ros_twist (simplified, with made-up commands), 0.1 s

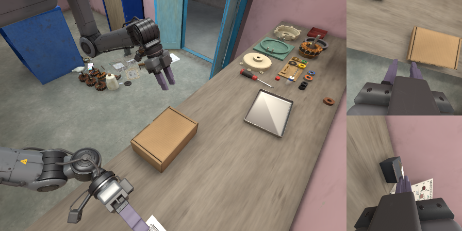R 695 -266 930, 95 -20 -25, 24 -5 97, 0. L 497 187 950, 47 -6 -88, -12 -99 1, 36. Base. Camera 778 -282 1409, -31 56 -77, 87 50 2

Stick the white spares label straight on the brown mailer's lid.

right_twist: {linear: {x: -0.126, y: 0.218, z: 0.000}, angular: {x: 0.00, y: 0.03, z: 0.08}}
right_gripper: {position: 0.000}
left_twist: {linear: {x: 0.000, y: 0.000, z: 0.000}, angular: {x: 0.00, y: 0.00, z: 0.00}}
left_gripper: {position: 0.036}
cmd_vel: {linear: {x: 0.000, y: 0.000}, angular: {z: 0.00}}
